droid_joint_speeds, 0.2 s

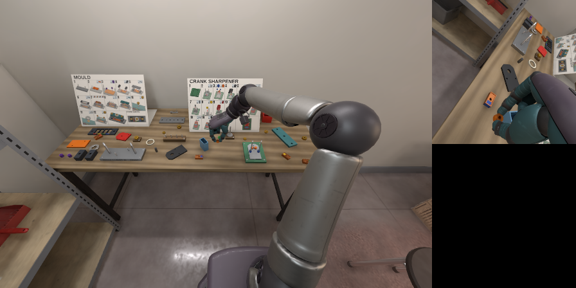R joints 21 34 38 80 18 66 -88, 547 147 924, 0 1 -100, -2 100 1, 1, tips 15 35 124, 16 58 126, 7 45 62, -10 43 56, -22 42 51. Torso joints 529. Base. Head 0 45. Camera 24 154 1417, 71 0 -71, 0 -100 0

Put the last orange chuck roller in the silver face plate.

[0.20, 0.31, -0.11, -0.41, -0.11, 0.32, -0.27, 1.00, 0.000, 0.000, 0.000, 0.000, 0.000, 0.000, 0.000, 0.000, 0.000, 0.000, 0.000, 0.000, 0.000, 0.000, 0.000, 0.000, 0.000, 0.000, 0.00, 0.00, 0.00]
